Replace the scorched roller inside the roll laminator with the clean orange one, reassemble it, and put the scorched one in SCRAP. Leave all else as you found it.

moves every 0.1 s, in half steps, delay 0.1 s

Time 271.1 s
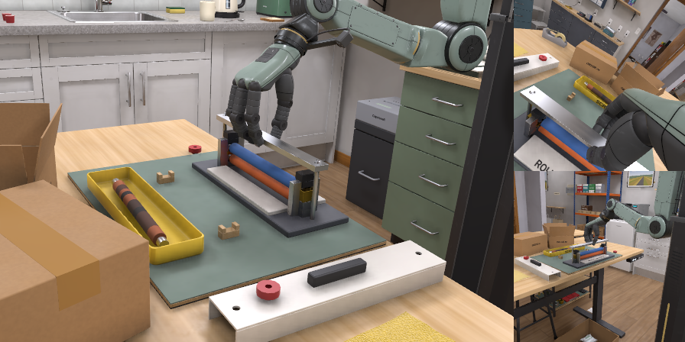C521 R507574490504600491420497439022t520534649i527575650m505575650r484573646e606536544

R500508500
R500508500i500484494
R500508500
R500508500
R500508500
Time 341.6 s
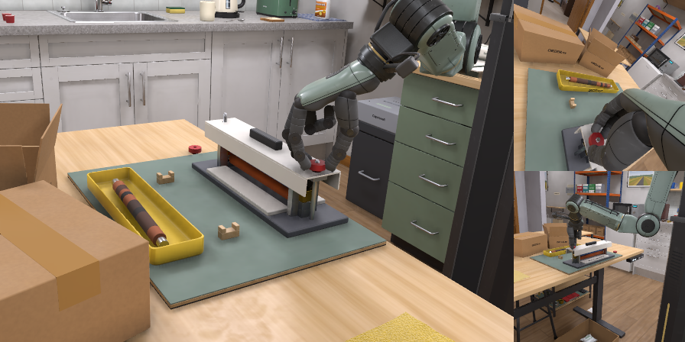C521 R528573458500600500403500523020t520536648i530575649m508577649r487552567e598534530

Rt500504499i500498499m500498499r500499500
Rt500500499i500501500m500501500
Rt500499500
Ri500501500m500501500
Rt500499500i500501500m500501500
Rt500497500i500504500m500503500
Rt500494500i500508500m500506500r500499504
R500496502t500494500i500506500r500497507
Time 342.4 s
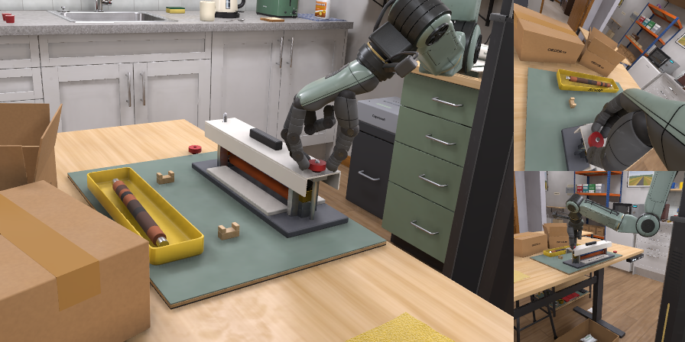C521 R528573458500600500403500523028t520532648i531579649m508580649r487551568e598534530

R500478502r500498509
R495462507500498500500i500501500r500499507
R481460525500496500500r500500505
R468464549500494500500
R453472572500490500500
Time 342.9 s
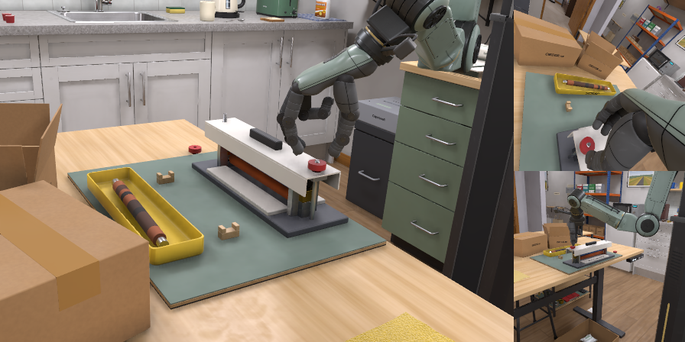C521 R525565462500600500402500520038t520527648i531584649m508584649r487548579e598535532

R444480587500486500500
R441486590500482500500
R442490588502480502500
R444496585502478502500
R445500583502478502500
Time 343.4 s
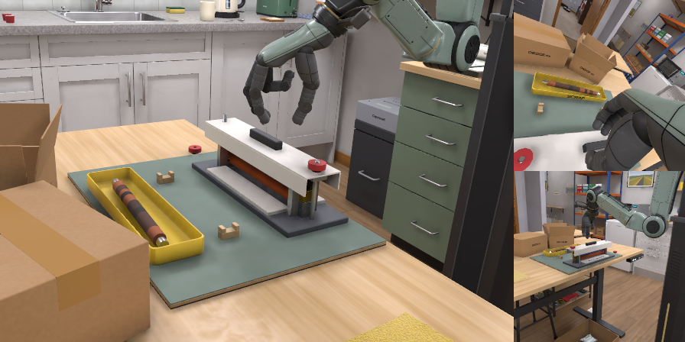C521 R510561486501600500400501504038t520527648i531584649m508584649r487548579e602536541

R445502581500478502500
R447504579500478502500
R447508579502478502500
R445512579502476502500
R445516581502476500500
